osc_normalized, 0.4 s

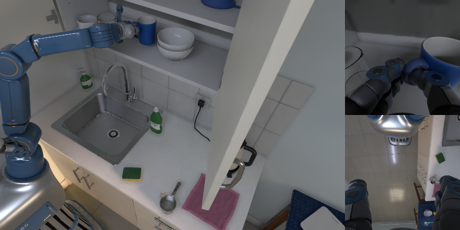R 304 60 593, 0 0 -100, 0 100 0, 115, tips 0 -72 116, 15 70 117, -15 70 117. L 145 707 671, -35 89 -31, 93 38 4, 0, tips 0 16 114, 15 -5 118, -15 -8 119. Camera 806 100 1112, -38 56 -74, 79 60 5

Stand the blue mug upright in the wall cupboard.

[0.000, 0.000, 0.000, 0.000, 0.000, 0.000, -1.00, 0.000, 0.000, 0.000, 0.000, 0.000, 0.000, 0.000, 0.000, 0.000, -0.047, 0.362, -0.052, 0.036, -0.001, 0.015, 1.00, 0.000, 0.000, 0.000, 0.000, 0.000, 0.000, 0.000, 0.000, 0.000]
